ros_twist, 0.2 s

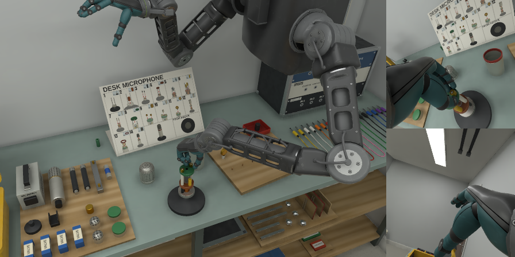R 582 -62 629, 76 31 -57, 61 -7 79, 96, tips 15 -12 123, 21 106 124, 4 106 125, -13 107 122. L 376 113 184, -1 0 -100, -46 89 0, 17, tips 15 -31 124, 24 -63 126, 7 -63 126, -10 -40 66. Base. Camera 734 885 1009, -33 -71 -62, -91 41 2

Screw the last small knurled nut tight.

right_twist: {linear: {x: 0.000, y: 0.000, z: 0.000}, angular: {x: 0.00, y: 0.00, z: 0.00}}
right_gripper: {position: 0.096}
right_thumb: {thumb_x: 0.000, thumb_y: 0.000, thumb_z: 0.000}
right_index: {index_x: 0.000, index_y: 0.000, index_z: 0.000}
right_middle: {middle_x: 0.000, middle_y: 0.000, middle_z: 0.000}
right_ring: {ring_x: 0.000, ring_y: 0.000, ring_z: 0.000}
left_twist: {linear: {x: -0.002, y: 0.000, z: 0.002}, angular: {x: -0.01, y: -0.01, z: 1.81}}
left_gripper: {position: 0.017}
left_thumb: {thumb_x: 0.000, thumb_y: 0.000, thumb_z: 0.000}
left_index: {index_x: 0.000, index_y: 0.000, index_z: 0.000}
left_middle: {middle_x: 0.000, middle_y: 0.000, middle_z: 0.000}
left_ring: {ring_x: 0.000, ring_y: 0.000, ring_z: 0.000}
cmd_vel: {linear: {x: 0.000, y: 0.000}, angular: {z: 0.00}}
